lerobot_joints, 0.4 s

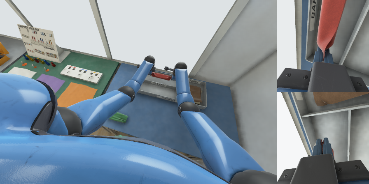R joints -11 41 52 -4 -73 101, 731 -105 77, 34 0 -94, -94 0 -34, 7. L joints -11 41 52 -3 -74 -79, 729 107 77, 34 0 -94, -94 0 -34, 7. Torso joints 715. Base. Camera 96 20 805, 49 15 -86, 29 -96 0
{"right_j1.pos": -10.9, "right_j2.pos": 41.1, "right_j3.pos": 51.6, "right_j4.pos": -3.9, "right_j5.pos": -73.1, "right_j6.pos": 101.2, "right_grip.pos": 8, "left_j1.pos": -10.6, "left_j2.pos": 40.7, "left_j3.pos": 52.3, "left_j4.pos": -3.4, "left_j5.pos": -73.6, "left_j6.pos": -78.9, "left_grip.pos": 7, "t1.pos": 715.2, "forward.pos": 0.0, "left.pos": 0.0, "turn_left.pos": 0.0}

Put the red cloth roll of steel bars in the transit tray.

{"right_j1.pos": -10.9, "right_j2.pos": 40.8, "right_j3.pos": 51.1, "right_j4.pos": -4.0, "right_j5.pos": -72.2, "right_j6.pos": 101.3, "right_grip.pos": 7, "left_j1.pos": -10.6, "left_j2.pos": 40.5, "left_j3.pos": 51.7, "left_j4.pos": -3.5, "left_j5.pos": -72.6, "left_j6.pos": -78.9, "left_grip.pos": 5, "t1.pos": 715.4, "forward.pos": 0.0, "left.pos": 0.1, "turn_left.pos": 0.0}
